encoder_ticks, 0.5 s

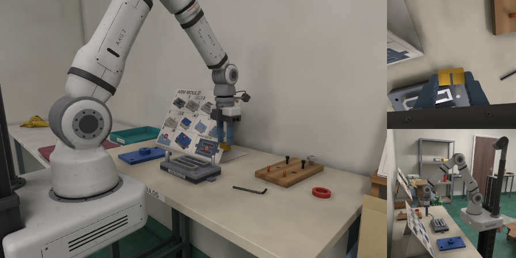R joints 8 24 115 -1 40 8, 524 -67 112, 0 -1 -100, -26 -97 1, 39. Torso joints 522. Camera -190 -587 344, 71 67 -21, 68 -73 -2
2138,2323,3358,2038,2508,2137,39,522

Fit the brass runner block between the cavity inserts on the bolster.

2021,2221,3545,2024,2411,2147,29,522
